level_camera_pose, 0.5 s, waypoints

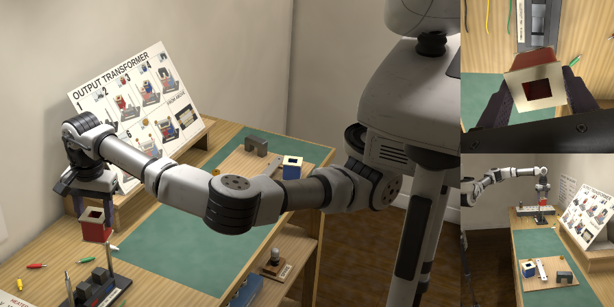R -299 805 1035, 0 100 0, -97 0 22, 56. Base. Camera 1016, 0 52 85, 100 0 0
R425701509500600500403500522056 B500500500

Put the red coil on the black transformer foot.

R417720496499600499412500547044
